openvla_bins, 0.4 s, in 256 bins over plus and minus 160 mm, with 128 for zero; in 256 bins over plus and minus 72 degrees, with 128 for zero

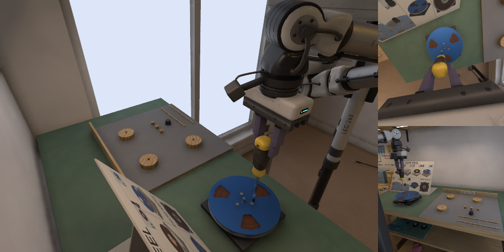R 155 39 452, 2 83 55, -51 -47 72, 31. Camera 520, -1 -84 -55

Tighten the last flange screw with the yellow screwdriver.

129 127 130 126 55 79 50
